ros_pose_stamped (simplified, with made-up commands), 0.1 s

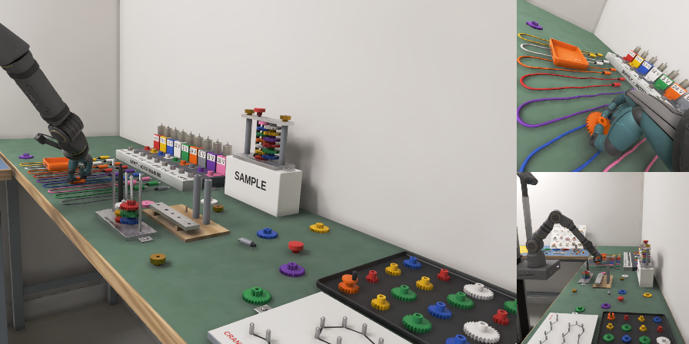R 490 226 3, -11 25 -96, 82 57 5, 5, tips 15 26 89, 15 51 91, 6 37 58. Base. Camera 125 -1029 333, 61 76 -22, 78 -62 7
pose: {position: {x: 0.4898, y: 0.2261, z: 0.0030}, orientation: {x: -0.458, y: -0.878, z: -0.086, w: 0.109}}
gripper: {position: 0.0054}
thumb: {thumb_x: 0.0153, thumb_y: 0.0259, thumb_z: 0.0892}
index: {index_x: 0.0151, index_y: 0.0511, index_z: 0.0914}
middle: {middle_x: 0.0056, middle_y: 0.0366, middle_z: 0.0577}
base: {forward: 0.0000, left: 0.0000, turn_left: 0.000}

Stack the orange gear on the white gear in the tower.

pose: {position: {x: 0.4898, y: 0.2268, z: 0.0125}, orientation: {x: -0.456, y: -0.879, z: -0.087, w: 0.109}}
gripper: {position: 0.0000}
thumb: {thumb_x: 0.0151, thumb_y: 0.0278, thumb_z: 0.0886}
index: {index_x: 0.0158, index_y: 0.0461, index_z: 0.0889}
middle: {middle_x: 0.0056, middle_y: 0.0366, middle_z: 0.0556}
